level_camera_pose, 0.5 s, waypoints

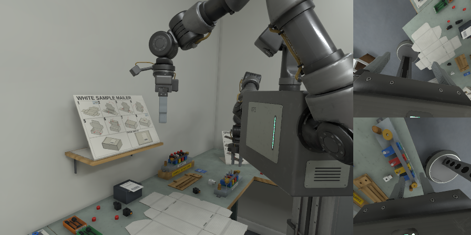R 388 432 1246, 0 100 0, 69 0 -72, 39. L -41 74 630, 0 100 0, -8 0 100, 110. Camera 605, 0 12 99, 100 -3 0
R597608562500600500569500428039 L490519408500600500492500600110

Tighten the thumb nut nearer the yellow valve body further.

R588614555500600500599500513039 L490519407500600500492500600110
